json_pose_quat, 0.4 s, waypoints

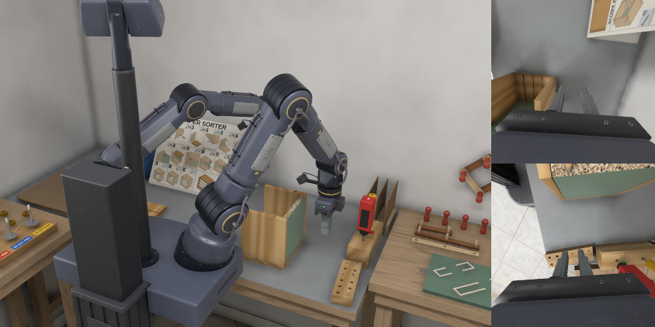R 324 -412 172, 0 0 -100, 100 0 0, 18. L 555 -106 210, 0 1 -100, 100 1 0, 30. Base. Camera -960 -765 1019, 81 39 -43, 43 -90 0
{"right": {"position": [0.324, -0.412, 0.172], "rotation": [0.001, 0.706, 0.708, 0.002], "gripper": 0.018}, "left": {"position": [0.555, -0.106, 0.210], "rotation": [0.007, -0.704, -0.710, -0.004], "gripper": 0.030}, "base": [0.000, 0.000, 0.000]}

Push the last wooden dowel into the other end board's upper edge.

{"right": {"position": [0.230, -0.516, 0.078], "rotation": [0.001, 0.707, 0.708, 0.000]}}
